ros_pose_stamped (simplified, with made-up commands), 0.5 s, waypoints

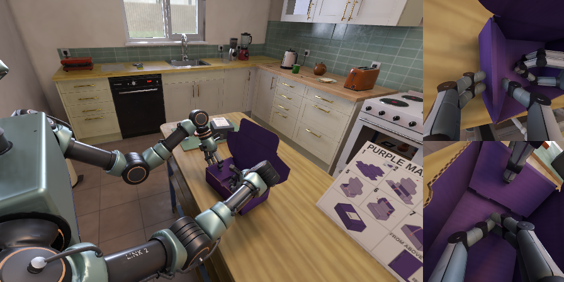R 648 22 872, 6 67 -74, 84 37 41, 0, tips 0 -6 144, 12 2 146, -12 3 145. L 632 111 907, 17 -39 -90, -6 -92 39, 25, tips 0 21 144, 12 -21 146, -12 -21 146. Base. Camera 193 -442 1473, 50 69 -52, 82 -57 3
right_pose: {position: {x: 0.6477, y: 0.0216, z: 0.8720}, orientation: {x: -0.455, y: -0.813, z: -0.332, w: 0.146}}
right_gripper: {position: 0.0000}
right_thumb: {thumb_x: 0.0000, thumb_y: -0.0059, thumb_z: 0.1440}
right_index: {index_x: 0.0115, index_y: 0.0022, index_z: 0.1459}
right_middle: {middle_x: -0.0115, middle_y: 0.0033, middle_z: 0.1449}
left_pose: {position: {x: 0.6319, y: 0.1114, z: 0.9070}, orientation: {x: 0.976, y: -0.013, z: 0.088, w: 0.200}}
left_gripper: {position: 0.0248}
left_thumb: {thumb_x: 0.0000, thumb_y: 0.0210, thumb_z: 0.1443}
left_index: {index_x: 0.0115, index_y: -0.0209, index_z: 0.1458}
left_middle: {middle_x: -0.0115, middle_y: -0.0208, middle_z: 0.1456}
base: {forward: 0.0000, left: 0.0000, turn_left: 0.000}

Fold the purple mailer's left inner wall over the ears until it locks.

right_pose: {position: {x: 0.6461, y: 0.0211, z: 0.8600}, orientation: {x: -0.459, y: -0.813, z: -0.324, w: 0.153}}
right_thumb: {thumb_x: 0.0000, thumb_y: -0.0046, thumb_z: 0.1441}
right_index: {index_x: 0.0115, index_y: 0.0020, index_z: 0.1455}
right_middle: {middle_x: -0.0115, middle_y: 0.0017, middle_z: 0.1462}
left_pose: {position: {x: 0.6331, y: 0.1150, z: 0.8984}, orientation: {x: 0.976, y: -0.013, z: 0.084, w: 0.199}}
left_gripper: {position: 0.0046}
left_thumb: {thumb_x: 0.0000, thumb_y: 0.0117, thumb_z: 0.1422}
left_index: {index_x: 0.0115, index_y: -0.0161, index_z: 0.1446}
left_middle: {middle_x: -0.0115, middle_y: -0.0158, middle_z: 0.1445}
